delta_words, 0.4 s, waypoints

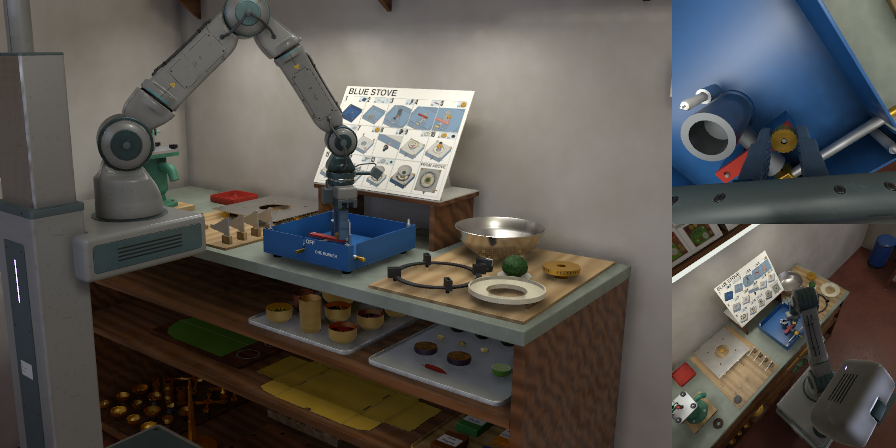R 9 436 1732, 0 100 0, 29 0 -96, 25. Base. Camera 508, 0 23 97, 100 0 0

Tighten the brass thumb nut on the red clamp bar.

R right 0 cw 4 close 25 B500500500
